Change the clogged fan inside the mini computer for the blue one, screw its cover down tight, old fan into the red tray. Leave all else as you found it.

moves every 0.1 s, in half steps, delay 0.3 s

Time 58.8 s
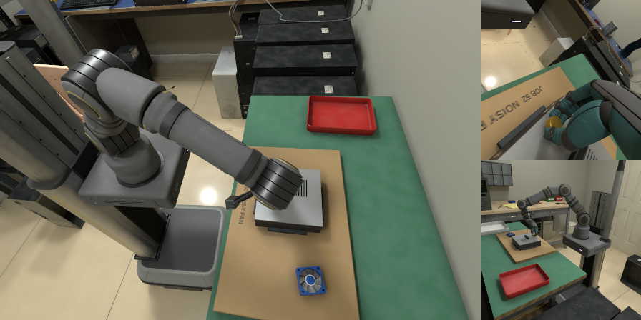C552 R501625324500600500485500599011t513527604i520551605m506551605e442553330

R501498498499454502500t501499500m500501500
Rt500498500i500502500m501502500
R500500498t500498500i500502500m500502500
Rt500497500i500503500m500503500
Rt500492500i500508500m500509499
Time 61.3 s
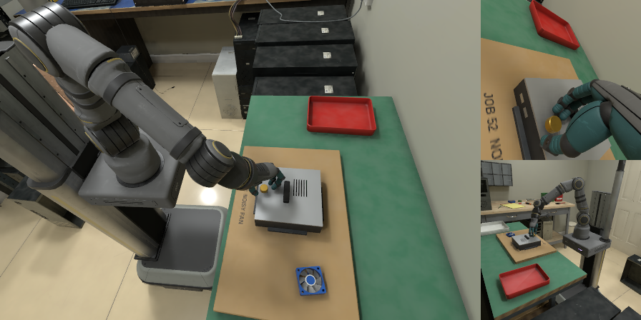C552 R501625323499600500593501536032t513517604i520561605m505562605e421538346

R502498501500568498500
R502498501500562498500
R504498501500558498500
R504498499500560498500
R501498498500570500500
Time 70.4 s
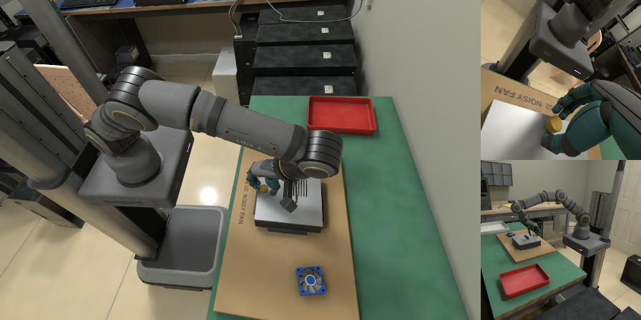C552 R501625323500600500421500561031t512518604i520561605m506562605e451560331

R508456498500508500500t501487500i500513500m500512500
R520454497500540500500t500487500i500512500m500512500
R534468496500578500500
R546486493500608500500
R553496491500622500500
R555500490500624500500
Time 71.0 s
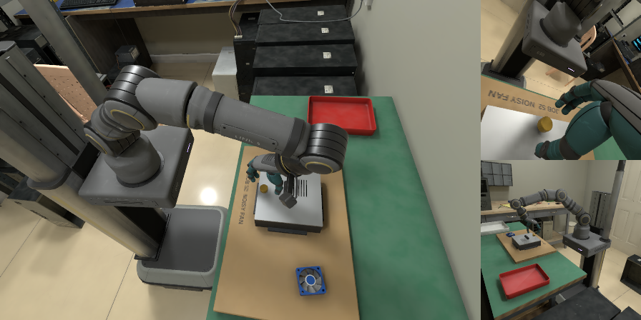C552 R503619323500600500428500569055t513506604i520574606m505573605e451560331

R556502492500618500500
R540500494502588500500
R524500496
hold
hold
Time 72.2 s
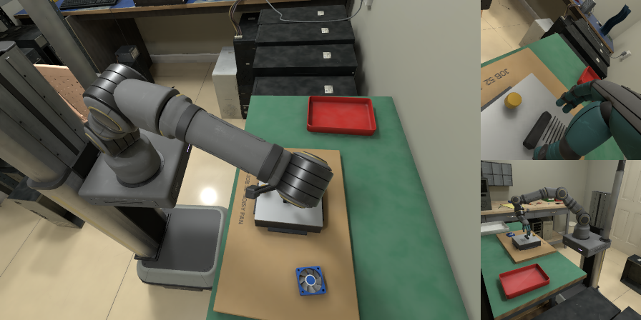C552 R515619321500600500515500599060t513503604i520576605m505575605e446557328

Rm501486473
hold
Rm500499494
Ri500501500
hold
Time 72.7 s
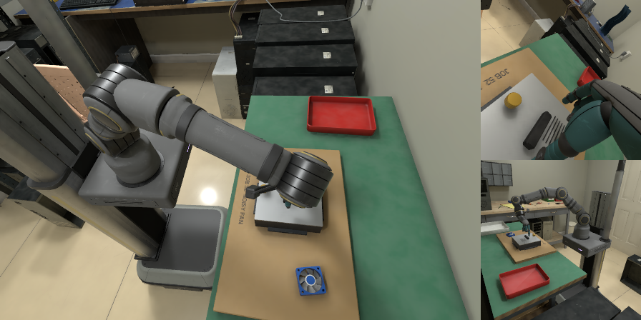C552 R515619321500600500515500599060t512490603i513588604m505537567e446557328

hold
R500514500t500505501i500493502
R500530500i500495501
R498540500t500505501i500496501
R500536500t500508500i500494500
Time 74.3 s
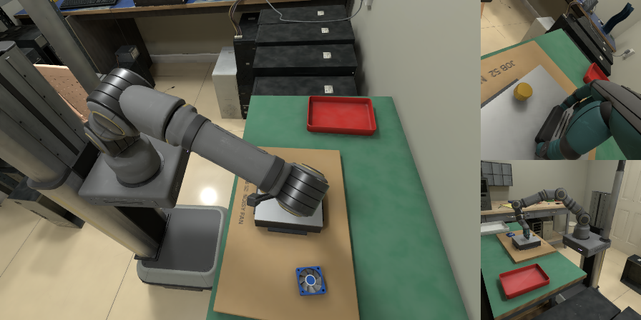C552 R515626321500600500515500599033t513508605i513571605m506537560e447558328

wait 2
Rm500500498
hold
R500496500
R500492500m500501498
R500488500
R500480500
R500472500
R500466500
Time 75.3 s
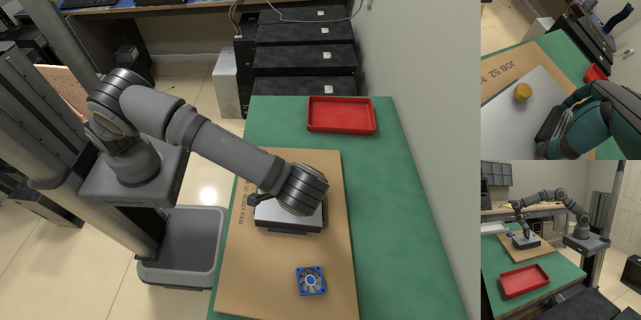C552 R515625321500600500515500599033t513508605i513571605m505537554e447558328

R500464500
R500464500
R500470500
R500480500
R500488500
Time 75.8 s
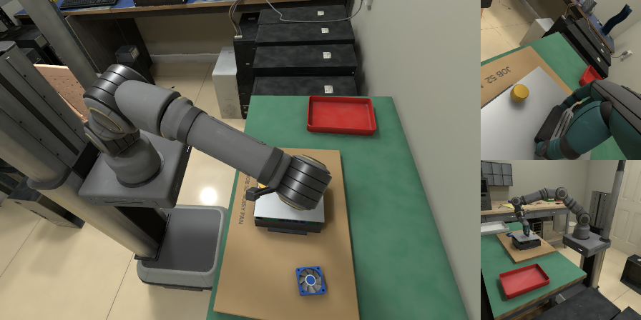C552 R515620321500600500515500599033t513508605i513571605m505538553e446557328

hold
hold
hold
R499498527
R500498556500500502500
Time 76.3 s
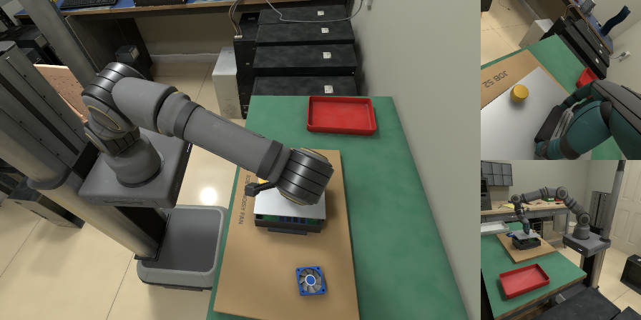C552 R515617321500600500515500599033t513508605i513571605m505538553e445556329

R497496596
R498496622499500504500
R496496639499500504500
R496496647501500506500
R496496647
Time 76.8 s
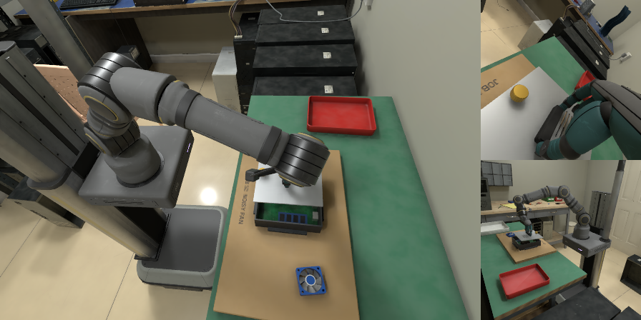C552 R515617331499600500515500599033t513508605i513571605m505538553e444554331

R497496649501500504500
R497496649501500504500
R497496649501500504500
R496502647501498506500t500522497
R497514641
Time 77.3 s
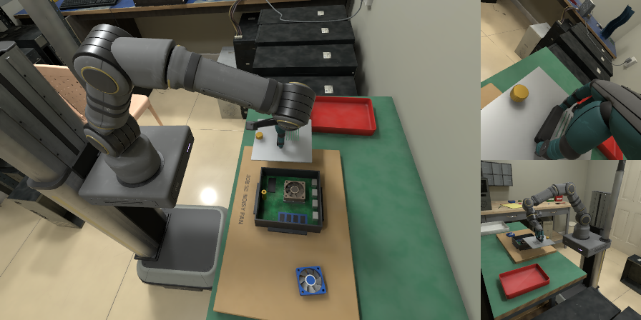C552 R515616361496600500515500599033t513508605i513571605m505538553e442548342

R498548616503500503500
R498582583502500501500
R499600546
R499596519
R499574504
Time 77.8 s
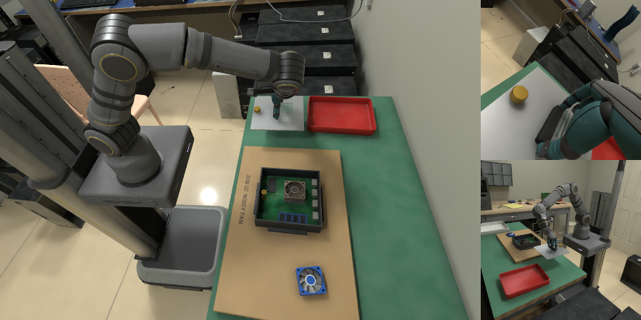C552 R514620389493600501514500599033t512508605i513571605m505538553e444547350

R498550500
R500530498
R500518498t502516498i502483498
R501510498t500506500i500494500
R500506498t500499500i500501500
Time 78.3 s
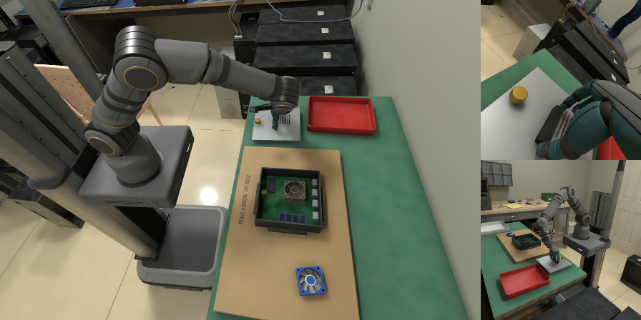C552 R514637393492600501514500599033t512508605i513571605m505538553e450552350

Rt500499500
Rt500498500i500502500
Rt500498500i500502500
Rt500494500i500506500m500500501
Rm500499505
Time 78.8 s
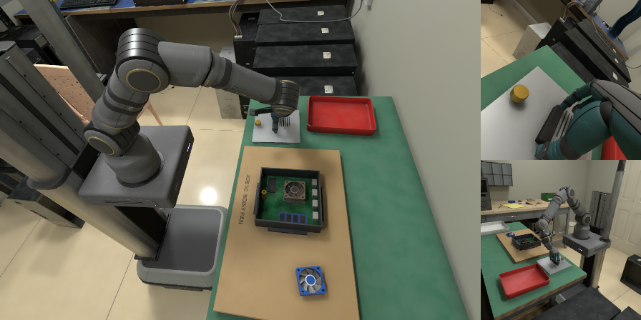C552 R514639393493600501514500599036t512506605i513573605m505538553e451553349

Rt501496500m500498506
Ri500501500m500499506
Rm500500505
R500484498t501501500i500497500m500501504
R500458498t500508501i500491501m500500501
R501420496t500502500i500497500m500500501
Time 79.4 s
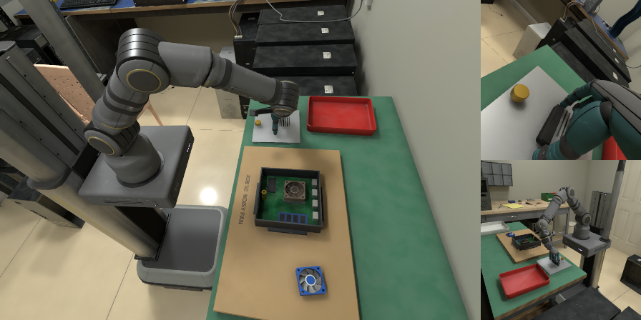C552 R514639393493600501514500599044t512500605i513579605m505536558e451553349

R501384487t500499500i500502500
R501384456m500500501
R502412411500500498500
R504452369
R503480342499500496500e485496467
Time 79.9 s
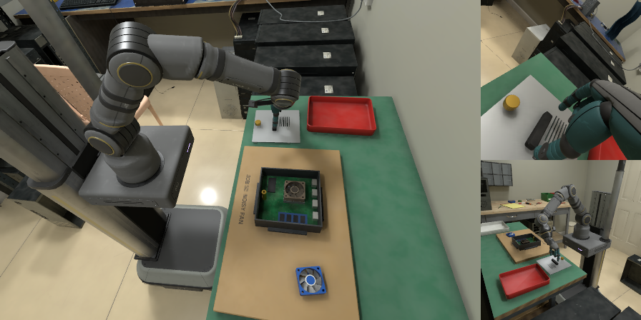C552 R514629393493600501514500599039t513503605i513574606m505536562e448550350

R503492334499500496500
R503498332499500496500
R503500332499502496500
R502500330499502496500
R503500334499500496500
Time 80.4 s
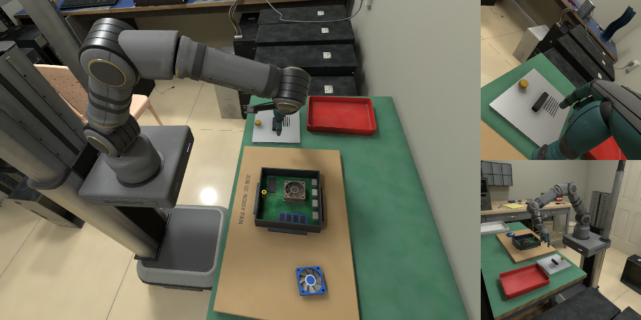C552 R515618368495600501514500599044t513501605i513577606m505536562e442547345

R504500336499500494500
R504510361
R501526399
R500532444
R500526475
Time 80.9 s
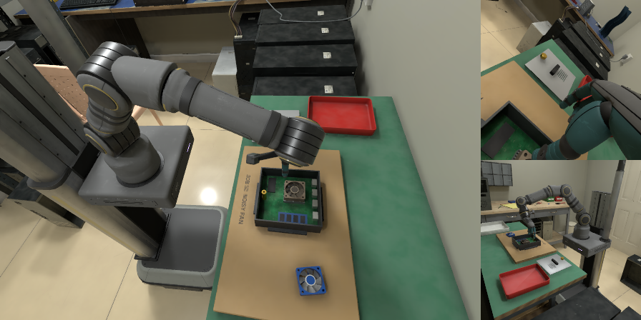C552 R515617335498600501515499599044t513500605i513578606m505536562e444552334

hold
hold
hold
hold
R511506512
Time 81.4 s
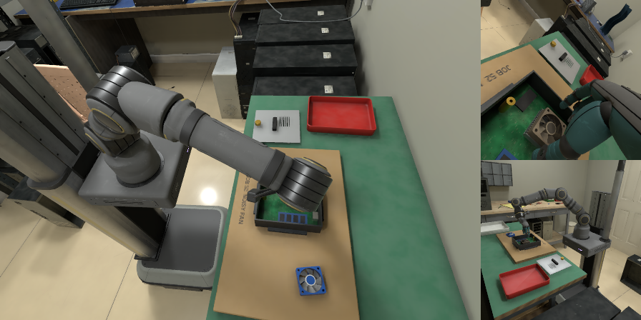C552 R515622321500600501515499599044t513500605i513578606m505536562e446558328

R522514521
R525530525
R521542519
R513546511
R505540505t500501500i500498500
R502528501t500507500i500493500
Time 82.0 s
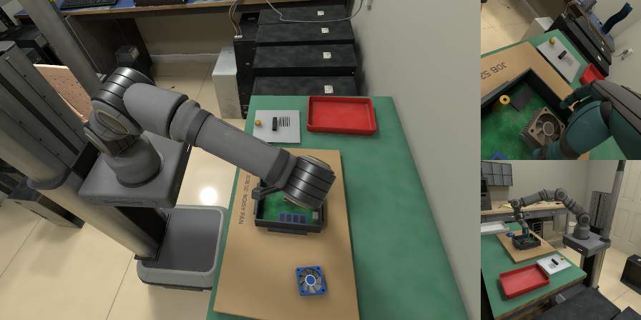C552 R518624324499600500515500599044t513500605i513578606m505536562e448559329

R500516500t500510500i500489500
R500508500t500510500i500489500
Rt500509500i500490500
Rt500499500i500500499
Rt500504500i500493499m500500499
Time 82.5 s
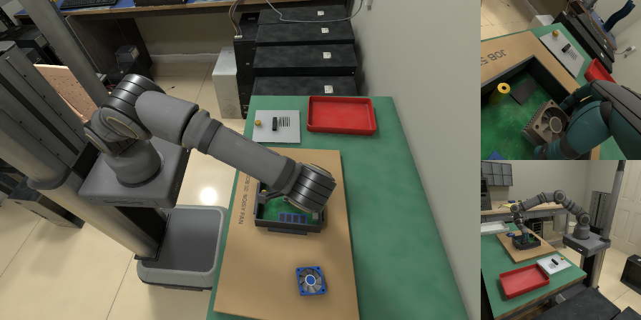C552 R519631325500600500515500599036t513505605i513571606m505536562e450562328

Rt501512499i502485498m500500497
Rt501519497i502479496
Rm500500497
Rt501521496i502478495m500500497
hold
Rm500500497
R500492498
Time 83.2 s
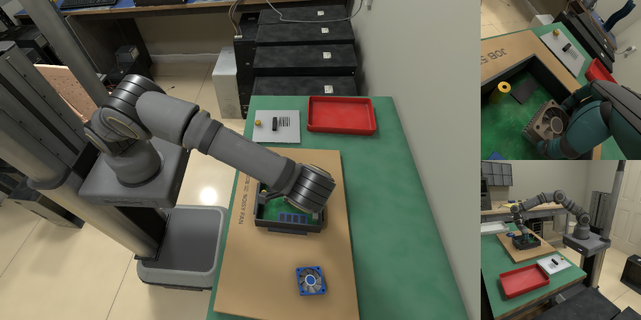C552 R519632325500600500515500599029t513510605i513567605m505537559e450562328

R500482500
R500460500m500500498
R500438502
R514426523500512500500
R537432563500530500500m500501498
R558452605500550500500
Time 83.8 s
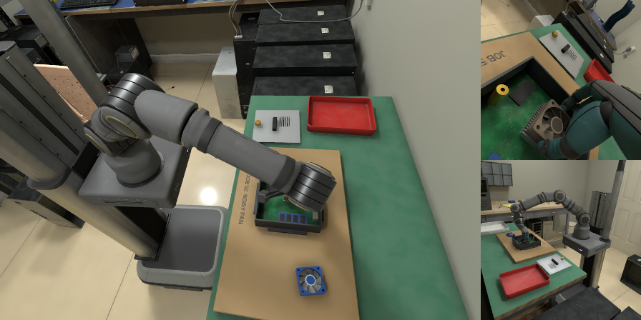C552 R519630325500600500515500599029t513510604i513567605m505537555e450561328

R573474634500562500500
R579488649500570500500
R582496653500572498500
R584498654500572498500
R584498654500572498500
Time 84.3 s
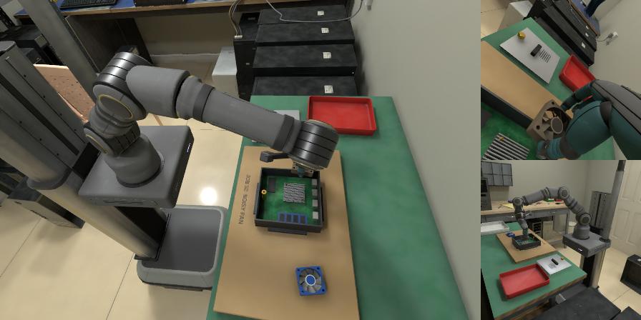C552 R527618338499600500536500593029t513510604i513566605m505538553e448555335

R584500654500572498500
R584500654501574498500
R584508650501572496500
R580524643501568496500
R563544616499554496500
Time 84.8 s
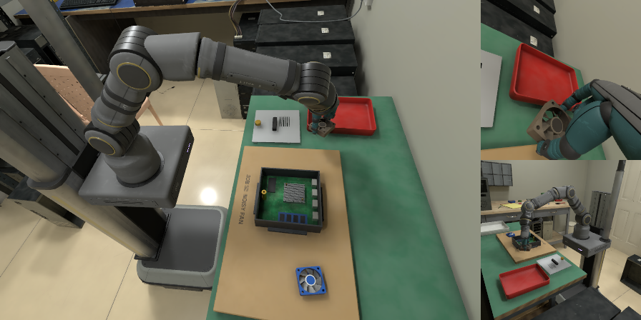C552 R544618369498600499577502564029t513510604i513566605m505538553e451552351

R540562575
R519560534499516496500
R506540509
hold
R500506500
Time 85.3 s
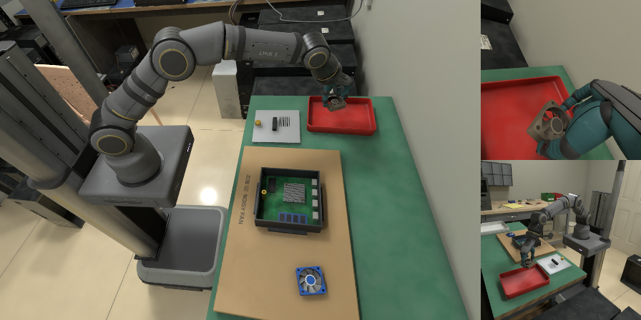C552 R559624395499600500596501527029t513510604i513566605m505538553e459563371

hold
hold
R500514498
R500530498
R500546498
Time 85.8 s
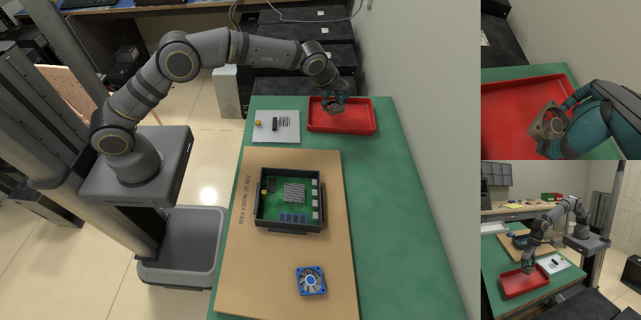C552 R560629397500600500597500524029t513510604i513566605m505538553e460565373

R500552498
R500546498
R500538498t501515498i502484497
R500524498t500505500i500494500
R500514498t500499500i500501500
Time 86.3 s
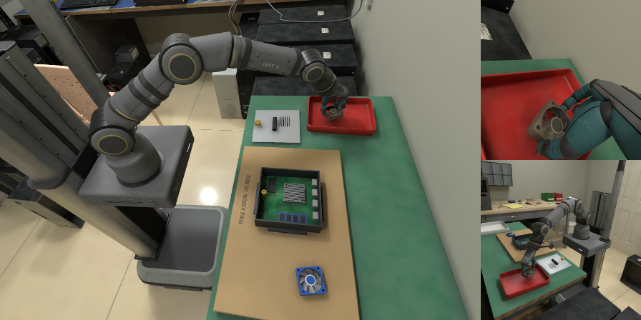C552 R560635397500600500597500524029t513510604i513566605m505538553e461567373

Rt500499500
Rt500499500i500502500
Rt500498500i500502500
Rt500495500i500506500m500500501
Rt500490500i500511500m500499505
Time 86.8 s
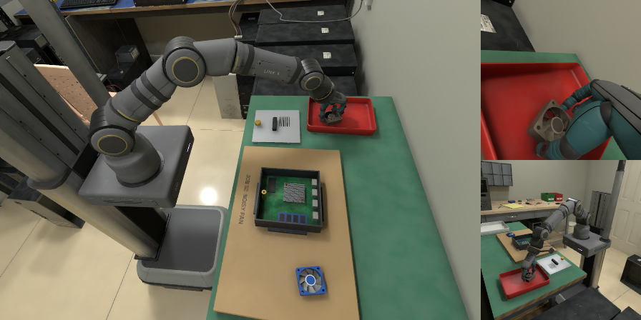C552 R560640397500600500597500524032t513508604i513568605m505538553e462569373

Rt500490500i500512500m500500505
Rt500491499i500510499m500500505
Rm500500505
R500484498t500503501i500496501m500499505
R500456498t501514501i501485501m500499501
R499416496t501522501i501477501m500500497
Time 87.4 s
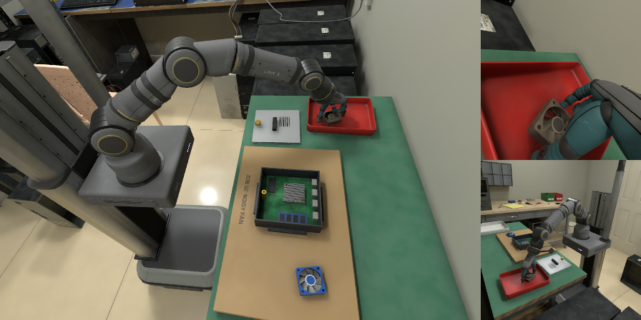C552 R560640396500600500597500524048t512498605i512581605m505537558e462569373

R498378490t501522499i501479499m500500497
R488376460t500493499i500509499m500500502
R473404412500504500500t499486499
R461446370500506502500
R452476345500508502500e454438440
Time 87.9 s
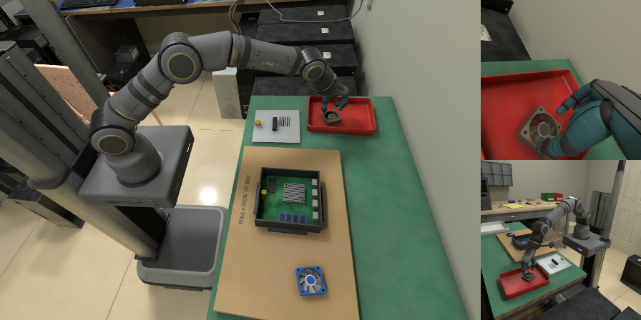C552 R560630396500600500597500524022t513515605i513562606m505537559e460565373

R450492337500508502500e456448439
R447498334
R447500334498508500500
R447500334498508500500
R450500335500508500500
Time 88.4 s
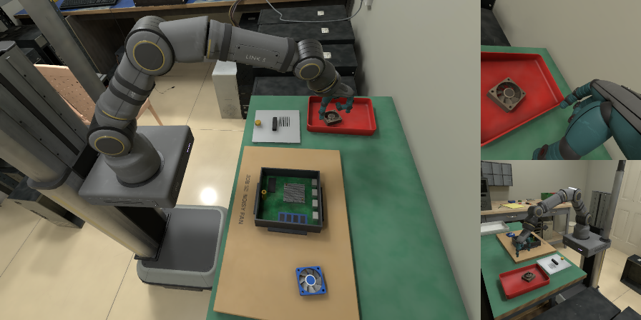C552 R552618373500600500598500521043t512501604i513578605m505536562e451553363

R450500335500508502500
R449498333
R448500336500508502500
R449498333500508500500
R450500335500508500500
